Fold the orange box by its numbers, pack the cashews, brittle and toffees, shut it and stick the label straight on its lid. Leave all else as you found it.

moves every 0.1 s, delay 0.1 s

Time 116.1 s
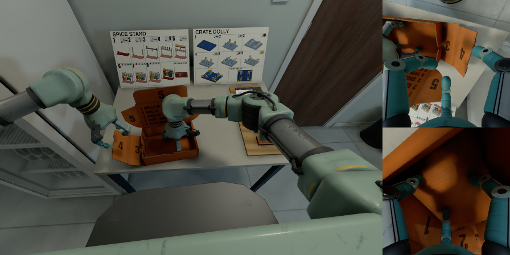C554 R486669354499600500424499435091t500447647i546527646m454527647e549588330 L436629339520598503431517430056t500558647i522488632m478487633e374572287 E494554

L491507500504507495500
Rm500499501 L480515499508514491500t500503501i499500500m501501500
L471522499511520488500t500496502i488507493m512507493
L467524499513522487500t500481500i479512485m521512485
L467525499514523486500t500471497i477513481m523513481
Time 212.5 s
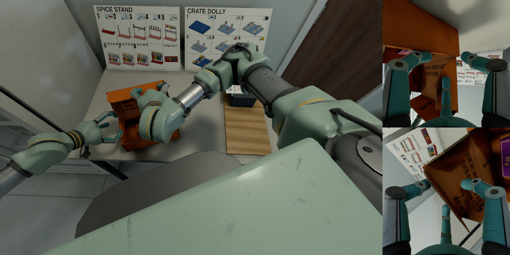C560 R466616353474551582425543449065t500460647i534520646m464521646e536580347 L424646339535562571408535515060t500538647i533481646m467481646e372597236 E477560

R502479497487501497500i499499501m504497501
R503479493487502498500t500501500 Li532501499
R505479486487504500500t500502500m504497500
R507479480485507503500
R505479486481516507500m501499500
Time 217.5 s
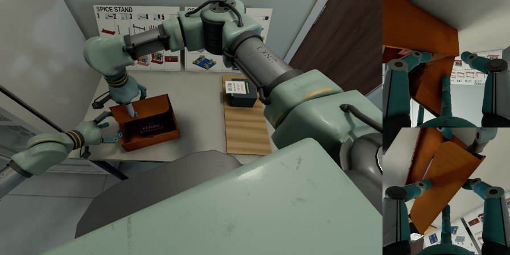C560 R449626346495599516471483594061t500462647i533519647m467519647e520556348 L424646339535561571408535515058t500538647i533480647m470483646e372597236 E477560

R505513488514500505500
R503508494 Lm492494501
Li534504499m491493501
Lm490492502
R501502501501501500500i500500499 Lm489491502
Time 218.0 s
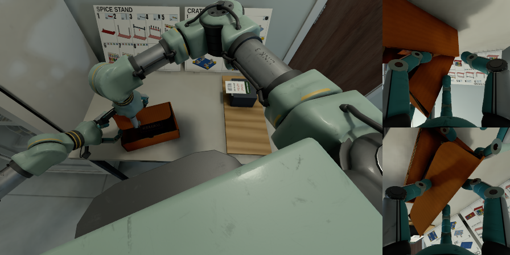C560 R450630342490595530472469591061t500462647i533519647m467519647e520557348 L424646339535561571408535514057t500538647i533480647m471485645e372597236 E477560

Lm489491502
Rt500499500 Lm488490502
Lm489489502
Ri500500501 Li534505499
R502504499503500501500t500501500 Lm492489502
R504510495508501502500 Lm493489502
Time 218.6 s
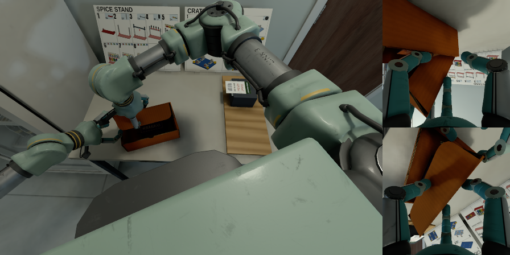C560 R450630342491595530472468591062t500461647i533520646m467519647e520557348 L424646339535561571408536514061t500538647i533480647m465483646e372597236 E477560

R505516491511501503500e493515496
R505520490512501504500 Li534505499
R504521492511500504500 Lm505504499
R504522494509500503500t500502500 L501510497499501503500m507508499
R503518496t500503500 Lm507507499
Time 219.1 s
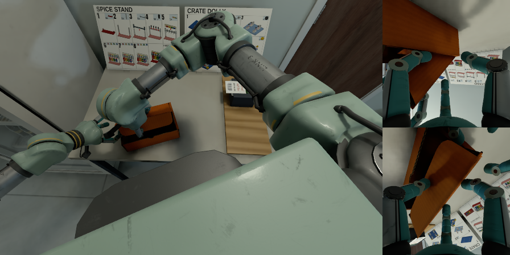C560 R451637338487589543474455586063t500459647i533520647m467520647e517562347 L424646339535561571408535515066t500538647i533481647m461475648e372597236 E477560

R502511498t500503500i499498500m501499500
Rt500506499i494495499m505496499 Lm502502499
Rt500508498i492494498m507494498
hold
hold
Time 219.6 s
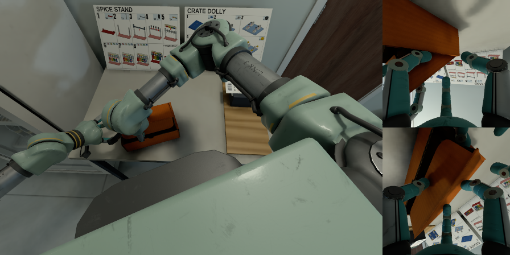C560 R452640337486588546474452584061t500458647i530520647m469520646e516566346 L424646339535561571408535515061t500538647i533481647m467481646e372597236 E477560

R501506500496500499500
R502510499490500497500 Li534504498
R503512499484500495500
R503509499481500494500
R502507498479500493500
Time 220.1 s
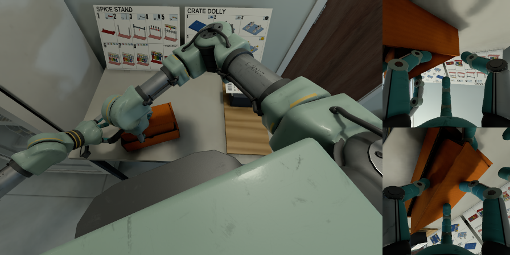C560 R452643336489593535473463589057t500459647i528519646m471518645e517567346 L424646339535561571408535515061t500538647i534481647m467481646e372597236 E477560

R503505497479500493500t500506499i499497499m502497500
R503504495479500494500t500505499m501498500
R503504494481500494500t500504499i501497500m499498500
R503507493483500495500t500503500i501497501m499498501
R503511492486501496500i501498501 Li533503499
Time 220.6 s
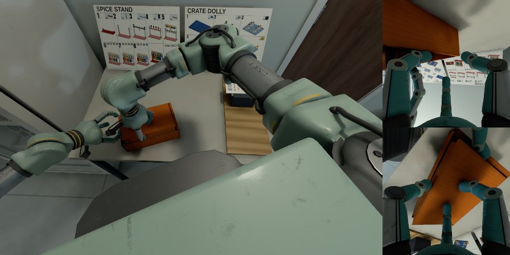C560 R453645334498600508470492595054t500462646i527519645m472519645e520569346 L424646339535561571408535515061t500538647i534481646m467481646e372597236 E477560

R504516491488500497500t500499501i506501502m495501502
R504519490490500497500i507500501m494500501 L500508496
R504519490i508500501m493499501 L497500495
R504517491i509499502m493498502 L492490494
R504508494i509498503m493497503 L483484491498500502500
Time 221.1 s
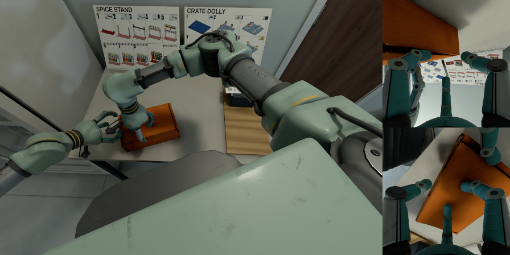C560 R453650331502600495470505595060t500462647i532521646m467521646e519571346 L423645339534562571407535515063t500538647i538482647m467481646e371596236 E477560

R505491499i507499502m497498502 L476482489497499502500i525503497
R506484499i507498502 L477480489491497501500i507500499
R506479500m500499501 L482480489484495501500i479498501
R505483500i497500500m502501500 L489483489476492501500i473498501
R504490501i495501499m503501499 L495486490471491501500i477498500
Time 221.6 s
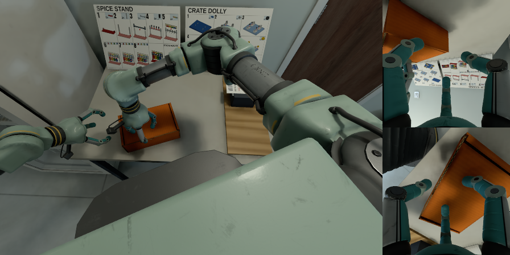C561 R456645330502600494470506595065t500462647i538518648m464518648e522570346 L415638334531571563406535507071t500538647i551483647m467481646e367587233 E477560

L499489491469490501500i487498499
R501498500 L500491493469490502500
L500494495478493502500
L501495497488496501500
hold
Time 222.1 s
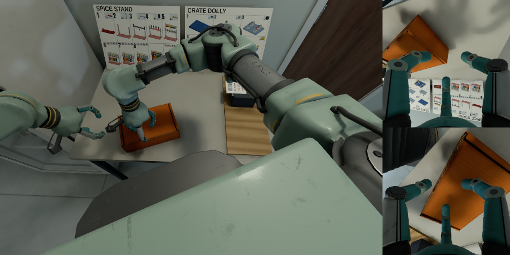C561 R456644330502600493471507595061t500462647i534519647m467519646e522568346 L413635330523591534407530481061t500538647i534480646m467481646e366576247 E477560

R501498498500500500500
hold
hold
R518492512501497494500t500505500i492496500m507496500
R534485523501494488500i491495500m509495500
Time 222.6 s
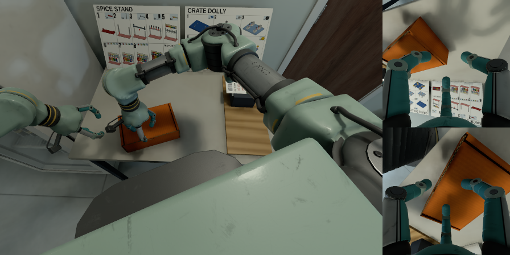C561 R456644330502600493470507595060t500462647i533519647m467519646e522568347 L413635330523592533407530479061t500538647i534480646m467481646e367575249 E477560

R546480532502491484500t500505500i495497500m504498500
R549481534502490483500t500505500i496498500m504498500 L502499499
R549483534503489482500t500503499i496498499m504498499e511480505
R549486535503489481500t500510497i487492495m513492495e507485503
R549488534503489481500t500504499i496497499m504498499e507488503
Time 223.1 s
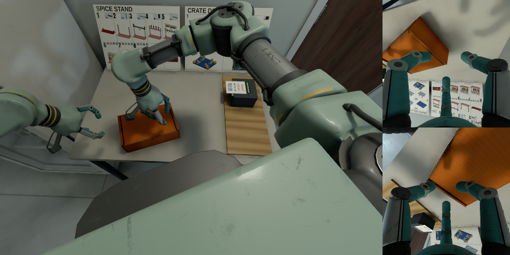C561 R475637344526597499460512591041t500470646i524514646m476514646e526559349 L413635330522592533407530480061t500538647i534480646m467481646e366575249 E477560

R549491535502490481500t500508498i491495497m509495497
R550495535503489480500t500497502i506504503m494503503
R550496536503489480500
R550498537503488479500i507504502
R549502537503488478500m497502501
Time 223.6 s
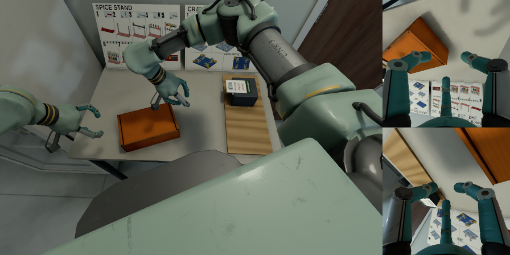C561 R497633360552585509450522584037t500473647i522513647m477513646e530553350 L413634330523592533407530479061t500538647i534480646m467481646e366574249 E477560

R549505537503487477500e500514499
R549507537504486476500e500521499
R549508537504486477500e504524499
R549511536504487478500e506528499
R547512532503490482500
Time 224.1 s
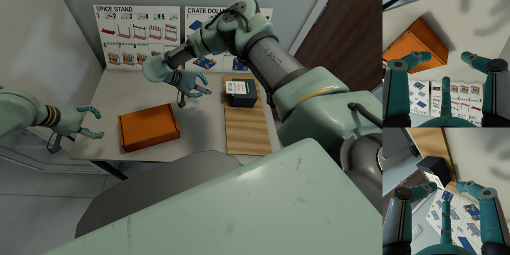C561 R518637376574563524445536575040t500472647i524514646m476514647e532559350 L413635330523592533407530480061t500538647i534480646m467481646e367575248 E477560

R543513527502492487500
R537517520501495492500
R531520514
R520515507
R510507503
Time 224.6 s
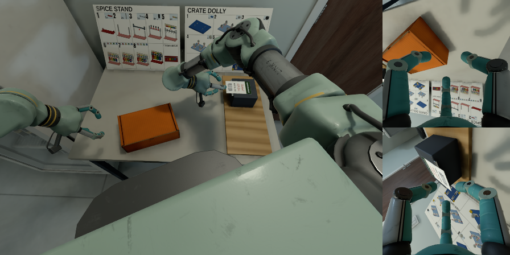C561 R534643387581550532445544571040t500472647i524514646m476514647e538568350 L413635330522592533407530480061t500538647i534480646m467481646e366575248 E477560

hold
R501499499
hold
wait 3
R500499498
hold
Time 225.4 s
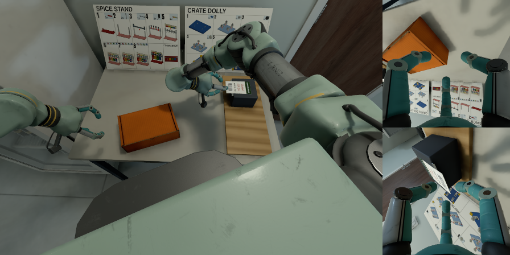C561 R536645387580550533444544571040t500472647i524514646m476514647e540570350 L413635330522592533407530480061t500538647i534480646m467481646e366575248 E477560

hold
hold
R507501501
R512503504
R517504506
R517505506
